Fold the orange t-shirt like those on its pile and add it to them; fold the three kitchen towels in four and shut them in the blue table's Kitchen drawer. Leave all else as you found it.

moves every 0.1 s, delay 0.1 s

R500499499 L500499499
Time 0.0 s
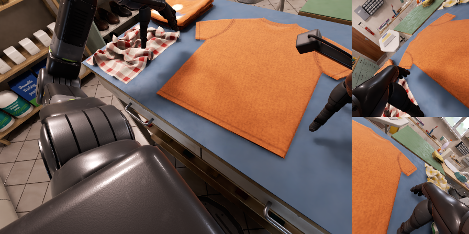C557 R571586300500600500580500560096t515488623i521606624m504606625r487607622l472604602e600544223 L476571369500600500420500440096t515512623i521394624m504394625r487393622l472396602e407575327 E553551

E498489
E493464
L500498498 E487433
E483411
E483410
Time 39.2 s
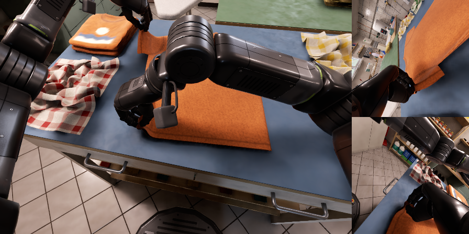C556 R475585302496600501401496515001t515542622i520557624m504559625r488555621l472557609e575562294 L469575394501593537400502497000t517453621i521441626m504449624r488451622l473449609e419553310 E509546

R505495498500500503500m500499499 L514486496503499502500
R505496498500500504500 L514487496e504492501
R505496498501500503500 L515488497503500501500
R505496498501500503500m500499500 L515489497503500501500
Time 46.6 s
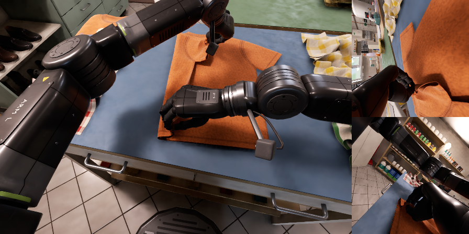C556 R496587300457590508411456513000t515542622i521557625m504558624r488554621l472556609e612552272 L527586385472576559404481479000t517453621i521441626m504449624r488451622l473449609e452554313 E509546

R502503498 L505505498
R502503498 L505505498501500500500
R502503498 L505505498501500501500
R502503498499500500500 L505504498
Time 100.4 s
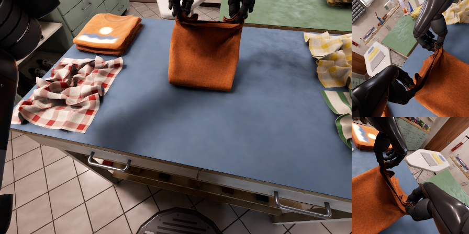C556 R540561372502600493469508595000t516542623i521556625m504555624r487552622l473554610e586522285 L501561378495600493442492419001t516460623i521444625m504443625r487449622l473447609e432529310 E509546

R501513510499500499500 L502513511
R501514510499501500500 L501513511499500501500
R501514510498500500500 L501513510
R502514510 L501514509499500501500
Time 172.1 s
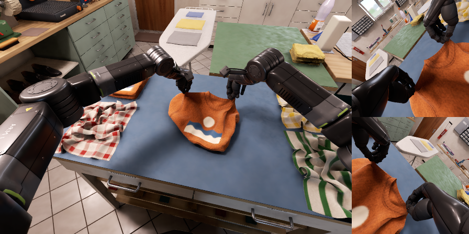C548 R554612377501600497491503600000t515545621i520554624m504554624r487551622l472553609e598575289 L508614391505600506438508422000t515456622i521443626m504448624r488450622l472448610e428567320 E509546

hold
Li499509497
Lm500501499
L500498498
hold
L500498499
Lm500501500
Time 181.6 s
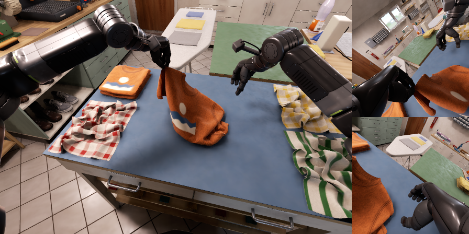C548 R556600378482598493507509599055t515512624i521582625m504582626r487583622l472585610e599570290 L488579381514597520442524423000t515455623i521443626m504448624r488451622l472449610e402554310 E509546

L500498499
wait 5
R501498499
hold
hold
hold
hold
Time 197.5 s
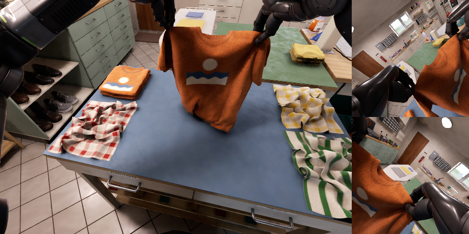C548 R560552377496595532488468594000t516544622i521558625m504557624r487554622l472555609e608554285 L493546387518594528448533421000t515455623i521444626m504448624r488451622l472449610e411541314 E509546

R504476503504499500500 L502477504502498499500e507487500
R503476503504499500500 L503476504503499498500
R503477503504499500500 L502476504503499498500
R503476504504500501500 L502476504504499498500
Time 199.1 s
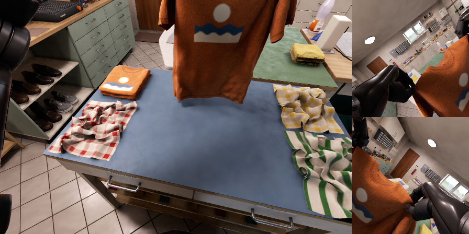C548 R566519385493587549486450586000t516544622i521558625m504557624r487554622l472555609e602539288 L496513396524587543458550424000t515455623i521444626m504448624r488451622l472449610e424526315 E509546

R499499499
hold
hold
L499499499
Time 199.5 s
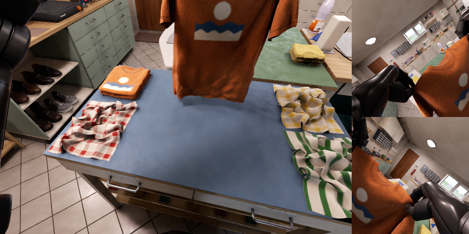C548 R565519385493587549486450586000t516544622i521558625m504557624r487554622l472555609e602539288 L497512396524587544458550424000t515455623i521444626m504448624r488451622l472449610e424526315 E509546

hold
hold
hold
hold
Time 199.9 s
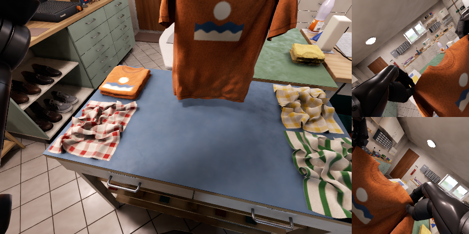C548 R565519385493587549486450586000t516544622i521558625m504557624r487554622l472555609e602539288 L496512396524587544458550424000t515455623i521444626m504448624r488451622l472449610e424526315 E509546

hold
R499498498
hold
hold
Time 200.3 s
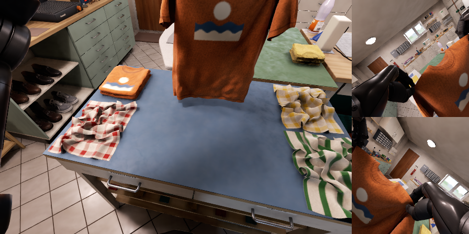C548 R565519385493587549486450586000t516544622i521558625m504557624r487554622l472555609e602539288 L496512396524587544458550424000t515455623i521444626m504448624r488451622l472449610e424526315 E509546

hold
hold
hold
hold
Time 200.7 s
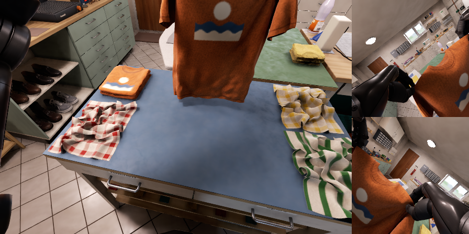C548 R565518385493587549486450586000t516544622i521558625m504557624r487554622l472555609e602539288 L497512396524587544458550424000t515455623i521444626m504448624r488451622l472449610e424526315 E509546

hold
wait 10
R501499505502500501500 L500499505501500499500
R502500511503500501500 L501499511503500498500
R502501516504500501500 L502500516504499498500
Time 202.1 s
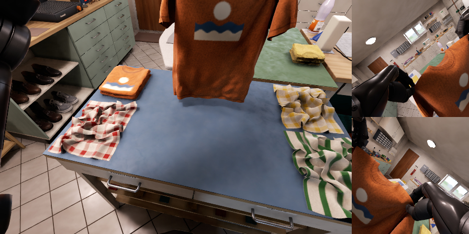C548 R566518387492586551487449585000t516544622i521558625m504557624r487554622l472555609e601540289 L497512398525586544458551425000t515455623i521444626m504448624r488451622l472449610e425527315 E509546

R502500516504500500500 L502500516504499498500
R502499516504500500500 L502500516503499498500
R502499515504500501500 L502500515504500498500e508500502
R503499515504500501500 L502499515504499498500e510500502
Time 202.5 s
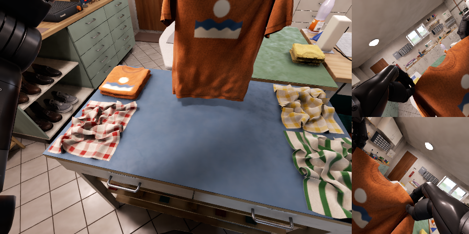C548 R567519394492584554487445582000t516544622i521558625m504557624r487554622l472555609e598540291 L498513405526583548461555426000t515455623i521444626m504448624r488451622l472449610e428528316 E509546

R503499515504500501500 L502499515504499498500
R502499515505500500500 L503500515503499498500
R502499515505500500500 L502500515504500498500
R502500515504500500500 L502499515504499498500
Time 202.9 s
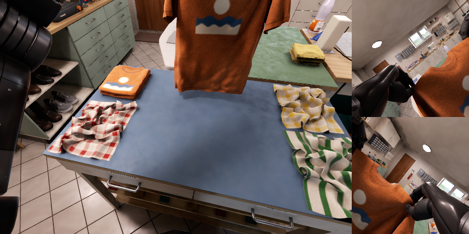C548 R568519400491580559487440579000t516544622i521558625m504557624r487554622l472555609e595541293 L499513411528580552463559429000t515455623i521444626m504448624r488451622l472449610e433528317 E509546

R502500515504500501500 L502500515504499498500
R502500515504500501500 L502500515504499498500
R502500515504500501500 L502500515504499498500
R503499516504500501500 L502499515504499498500
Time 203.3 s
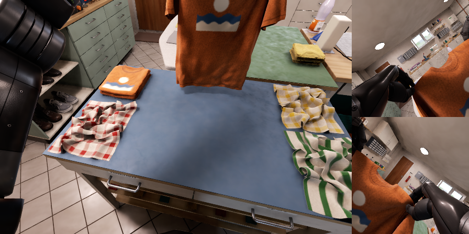C548 R569519407490577563488437576000t516544622i521558625m504557624r487554622l472555609e591541295 L500513418529577557465564432000t515455623i521444626m504448624r488451622l472449610e438529318 E509546

R502499514504500500500 L502500514
R501499508503501500500 L501500509502500499500
R500499502
hold
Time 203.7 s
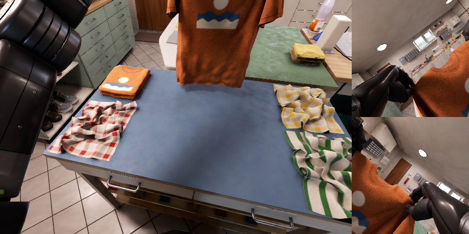C548 R570519412490575566488433574000t516544622i521558625m504557624r487554622l472555609e588540296 L501513423530575559466566434000t515455623i521444626m504448624r488451622l472449610e443529318 E509546

hold
hold
hold
L499499498
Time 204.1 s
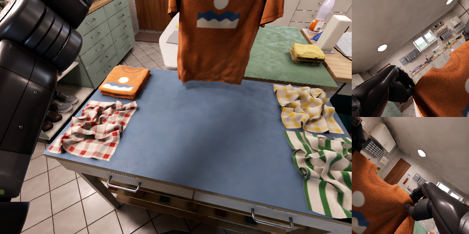C548 R570519412490574566489433573000t516544622i521558625m504557624r487554622l472555609e588540296 L501513423531574559466567434000t515455623i521444626m504448624r488451622l472449610e443529318 E509546

hold
hold
hold
hold
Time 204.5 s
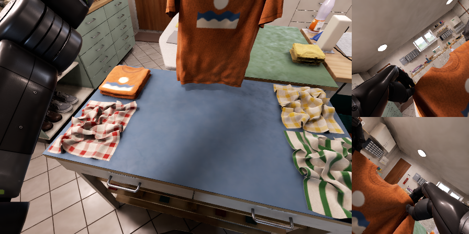C548 R570519412490574566489433574000t516544622i521558625m504557624r487554622l472555609e588540296 L501513423531574559466567434000t515455623i521444626m504448624r488451622l472449610e443529318 E509546

hold
hold
hold
R499503496 L499504495
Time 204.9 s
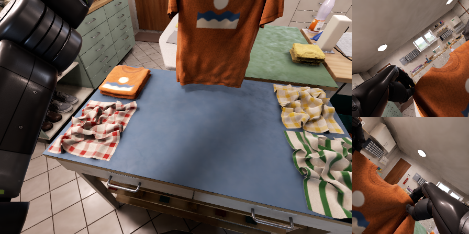C548 R570519412490574566489433574000t516544622i521558625m504557624r487554622l472555609e588540296 L501513423530574559466567434000t515455623i521444626m504448624r488451622l472449610e443529318 E509546

R498509493 L499509492
R498513491499500500500 L498513491499500501500
R498513490 L498513490
R498513489499499500500 L498514489
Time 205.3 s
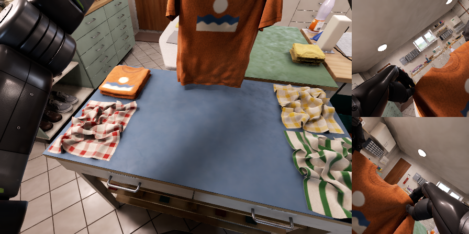C548 R569523410490575566489434574000t516544622i521558625m504557624r487554622l472555609e592545295 L501517421530575559466566433000t515455623i521444626m504448624r488451622l472449610e437532319 E509546

R498514489 L498514488499500500500
R498514488498500500500 L498514488e483507499
R497515488e512509494 L498515488499500500500
R498515487 L497515487499500501500
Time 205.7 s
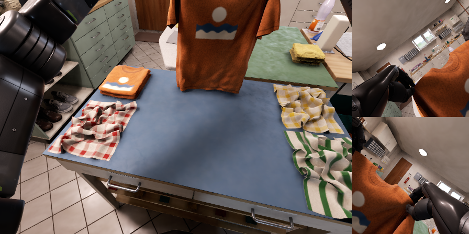C548 R569529406490576564488435575000t516544622i521558625m504557624r487554622l472555609e597550293 L500523417530576558466565433000t515455623i521444626m504448624r488451622l472449610e429536318 E509546

R497515487499499499500 L498516486
R498516486 L498516486498500501500
R498516486498499500500 L498517486
R497518485498499500500 L497517485498501501500
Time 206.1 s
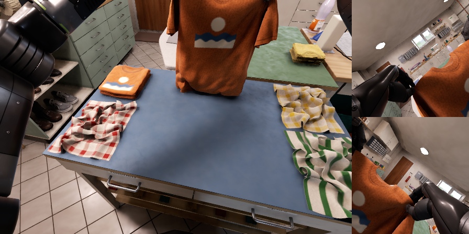C548 R568536401490577563487436576000t516544622i521558625m504557624r487554622l472555609e602554289 L499529413529577557465564431000t515455623i521444626m504448624r488451622l472449610e423539318 E509546

R497517484498499500500 L497518484498501501500
R496519482498499499500 L497518482498501501500
R497518482498500500500 L496518481498501501500
R497518481498500500500 L497519480
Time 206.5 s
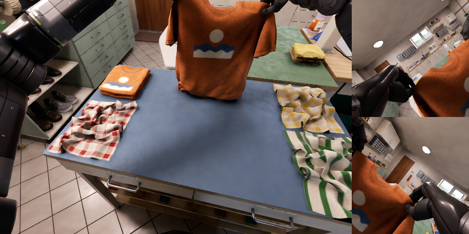C548 R567543395490578561486438577000t516544622i521558625m504557624r487554622l472555609e607560285 L498537407528578555464562430000t515455623i521444626m504448624r488451622l472449610e417544317 E509546

R497519481497499500500 L497519480498501501500
R497519480 L497520480e484508494
R496520480498499499500 L497520479498501501500
R496520479498499499500 L496521479498501501500
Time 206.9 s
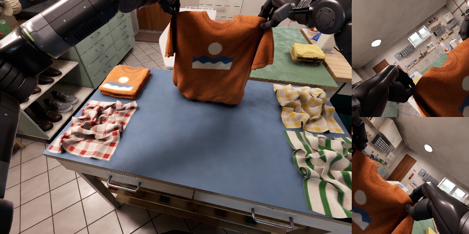C548 R566551388489580559486440579000t516544622i521558625m504557624r487554622l472555609e611565281 L497545399528580553462560430000t515455623i521444626m504448624r488451622l472449610e411548315 E509546

R496520479 L496521479
R496520479498499500500 L496520479498501501500
R497520479497499500500 L497520478498501501500
R497519480 L497520479498501501500
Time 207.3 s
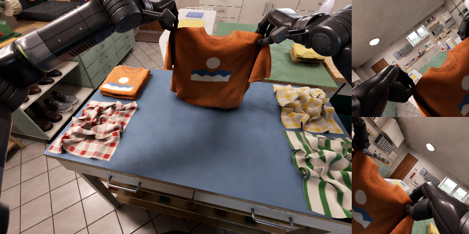C548 R565560381489581557485442580000t516544622i521558625m504557624r487554622l472555609e615569275 L496554391528581551461558429000t515455623i521444626m504448624r488451622l472449610e405552312 E509546

R497519480498499500500 L497521479498500501500
R496520480497499499500 L496520479497501501500
R497520480497499499500 L497520479497501501500
R497520480497499499500 L496521479497501502500
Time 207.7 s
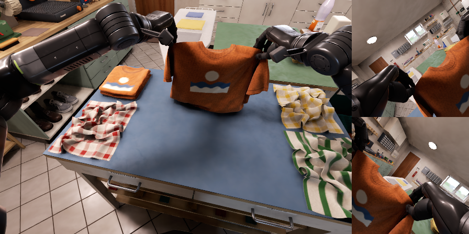C548 R563568373489583554483445582000t516544622i521558625m504557624r487554622l472555609e619573270 L495562384527583548459555427000t515455623i521444626m504448624r488451622l472449610e401556310 E509546

R497520480497499499500e509504486 L497521479497501502500
R496520480496499499500 L496521479497502502500e490504493
R496519480496498499500 L497521479497502502500
R496520479 L496521478497502502500
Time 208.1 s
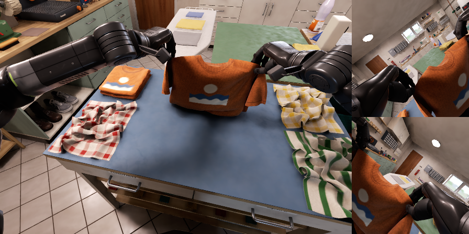C548 R562576366490586550482448584000t516544622i521558625m504557624r487554622l472555609e622574265 L493571376526586545457552426000t515455623i521444626m504448624r488451622l472449610e397559307 E509546

R496521479497498499500 L497521478497501502500
R497520479496499499500 L496522478497501502500
R497520480496499500500 L497521478497501501500
R497521479497499500500 L496522478497502501500
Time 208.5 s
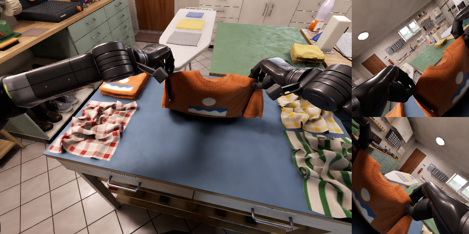C548 R561584358490588546480453586000t516544622i521558625m504557624r487554622l472555609e624577260 L492580368524588541454548425000t515455623i521444626m504448624r488451622l472449610e394562305 E509546

R496520479497498499500 L496522478497501502500
R496520479496498499500 L496523478497501502500
R496521479496498499500 L497522477497501502500
R497521479497499499500 L497522477497502502500e492505493
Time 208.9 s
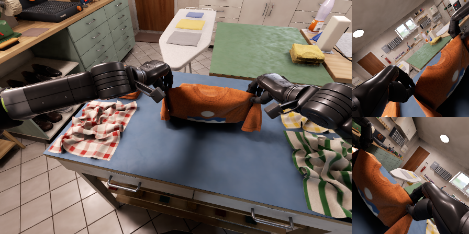C548 R560593350489590542478456587000t516544622i521558625m504557624r487554622l472555609e626579254 L491589359523590537452544424000t515455623i521444626m504448624r488451622l472449610e391566302 E509546

R497519479497499499500 L497521478497502502500e492504493
R497512486 L497513486
hold
R499501499 L500500498
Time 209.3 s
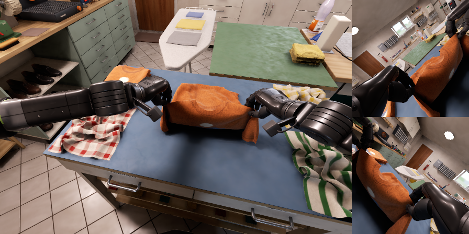C548 R559599344490591539476459588000t516544622i521558625m504557624r487554622l472555609e627580251 L489596353522591534450541423000t515455623i521444626m504448624r488451622l472449610e389567300 E509546

hold
hold
hold
hold
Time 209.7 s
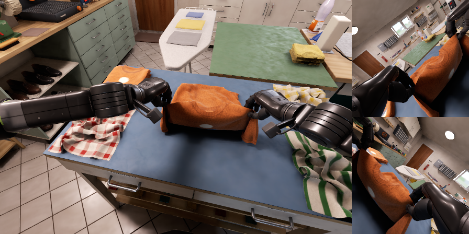C548 R559600344490591539476460588000t516544622i521558625m504557624r487554622l472555609e627580251 L490596352522591534450541423000t515455623i521444626m504448624r488451622l472449610e389567300 E509546

R500498500
hold
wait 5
R499500498 L499500498
R499505493499499500500 L498506493499501501500
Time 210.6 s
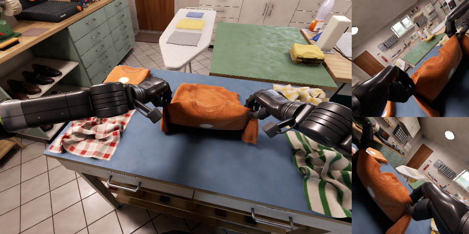C548 R559600344490591539476460588000t516544622i521558625m504557624r487554622l472555609e627580251 L490596352522591534450541423000t515455623i521444626m504448624r488451622l472449610e389567300 E509546

R498511487497498499500 L498512486498502502500
R497515483496497498500 L497516482497503502500
R497515482496497498500 L497515481496503502500
R497514482496497499500 L497516482496503503500
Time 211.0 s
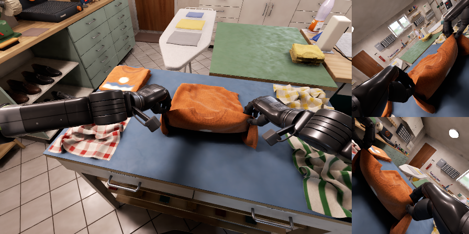C548 R558605338490593535473464589000t516544622i521558625m504557624r487554622l472555609e628580248 L489602346521593530447537424000t515455623i521444626m504448624r488451622l472449610e387568298 E509546

R497514483496497499500 L497515482496503503500
R497514484495497499500 L497515482496503503500
R497513484495497498500 L497514483496503503500
R497512485495497498500 L498514483497503503500
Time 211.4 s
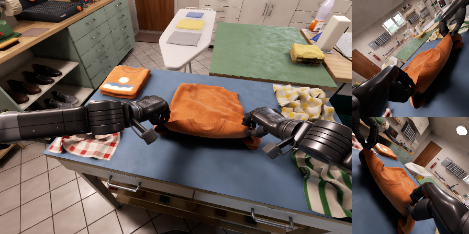C548 R557611332490595529469470590000t516544622i521558625m504557624r487554622l472555609e629579245 L488608339518595524442530424000t515455623i521444626m504448624r488451622l472449610e386570296 E509546

R497512485496497498500 L498513484497503503500
R498511485496497499500 L497513484496503502500
R498511485496497499500 L497512484496503502500e497499497
R498510486496497499500 L497512484496503503500e498499498
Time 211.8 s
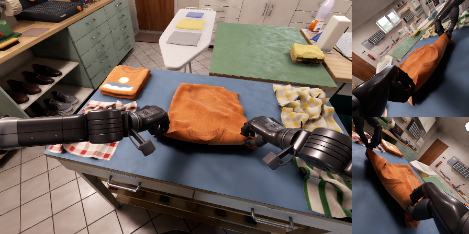C548 R556616326491597523464475590000t516544622i521558625m504557624r487554622l472555609e630579243 L486613333516597519438525425000t515455623i521444626m504448624r488451622l472449610e385571295 E509546

R497510487496497498500 L498511484497503503500e499500499
R497508487496496498500 L498511484497503503500
R497509487496496498500 L498511485497504503500
R497508487496496498500 L498510486497504503500
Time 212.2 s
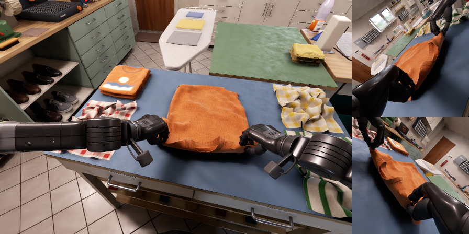C548 R555619321492598518459481589000t516544622i521558625m504557624r487554622l472555609e630579241 L486618327513598515434519427000t515455623i521444626m504448624r488451622l472449610e384571294 E509546

R498508487496496498500 L498510486496504503500
R498507488496496498500e502494499 L497510485496504503500
R498507488496495498500 L497509486497505503500
R497507489496495498500m500498500 L498509486497505503500
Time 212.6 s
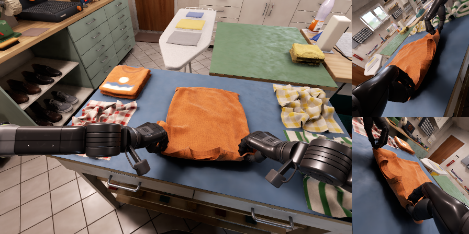C548 R554623316495599512454487588000t516544622i521558625m504557624r487554622l472555609e631577241 L485622321509599509429513430000t515455622i521443626m504448624r488451622l472449610e384571294 E509546

R497507488496496498500 L498509486497504503500
R498506489496496498500i500493498 L498509486497504503500
R498505489496496498500t500507497 L498508487497504503500
R498505490496496498500m500498499r500499500 L498507488497504503500
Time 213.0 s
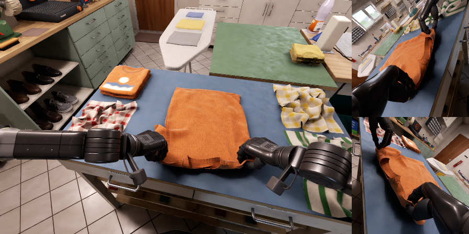C548 R554625311497600507449493586000t516543622i521558625m504557625r487554622l472555609e631577241 L484626316506600505425508434000t515455622i521443626m504448624r488451622l472449610e384572293 E509546

R498505490496496498500t500508497 L499506488497504503500
L499504492498503502500
R499500497
hold
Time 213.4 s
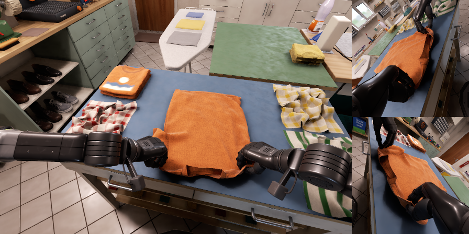C548 R553627309498600503446497584000t516543622i521558625m504556624r487553622l472555609e631577241 L483628313503600502422504437000t515455622i521443626m504448624r488451622l472449610e384572293 E509546

Ri499493498
hold
hold
Rl500499500
R500500501 L500500501
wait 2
